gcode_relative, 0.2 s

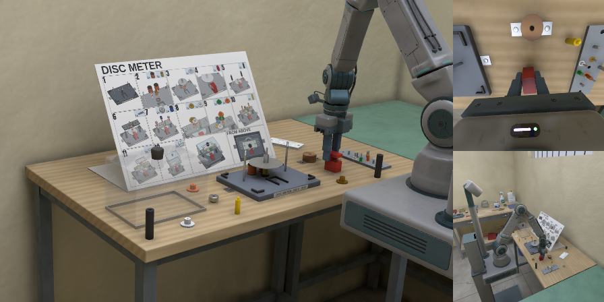R 460 -66 45, 0 0 -100, 6 -100 0, 26. Base. Camera -737 1322 631, 73 -61 -31, -63 -78 5

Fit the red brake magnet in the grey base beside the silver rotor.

G91 G1 X-1.4 Y5.6 Z17.9 A-0.1 B0.0 C4.5 S19.8
